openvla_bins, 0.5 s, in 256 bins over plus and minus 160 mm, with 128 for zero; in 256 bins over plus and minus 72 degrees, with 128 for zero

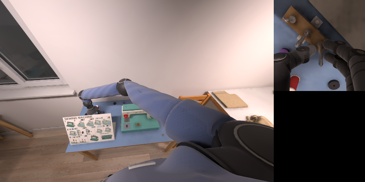R -460 296 1039, 0 71 71, -69 51 -51, 15, tips 0 -19 177, 15 17 178, -15 21 178. Base. Head -20 45. Camera 1745, 0 -70 -71

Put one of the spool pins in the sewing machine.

128 128 128 128 128 128 3 128 134 127 128 122 126 128 128 128 128 128 128 128 128
